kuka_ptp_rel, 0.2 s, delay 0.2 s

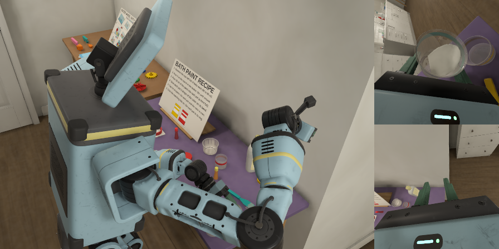R joints 106 66 -74 114 66 -63 -139, 558 -309 486, 80 16 -58, 21 -98 1, 35. L joints 32 -4 -57 84 32 -42 84, 374 -218 87, 27 -80 -54, -39 42 -82, 76. Torso joints 500. Base. Camera -165 -832 1127, 39 69 -61, 87 -49 0

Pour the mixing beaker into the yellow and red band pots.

L: GRIP(73.5)
